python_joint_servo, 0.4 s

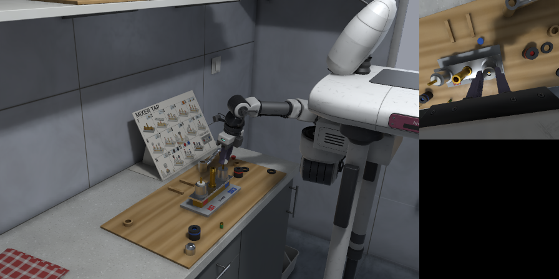R joints 79 96 -73 133 -85 91 55, 618 -70 145, 22 0 -98, 0 -100 0, 27. Torso joints 596. Base. Camera -73 1123 801, 50 -78 -39, -84 -55 3
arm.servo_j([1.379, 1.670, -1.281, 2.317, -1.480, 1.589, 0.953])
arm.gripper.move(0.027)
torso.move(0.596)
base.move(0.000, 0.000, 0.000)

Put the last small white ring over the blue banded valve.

arm.servo_j([1.356, 1.674, -1.300, 2.284, -1.463, 1.600, 0.943])
arm.gripper.move(0.001)
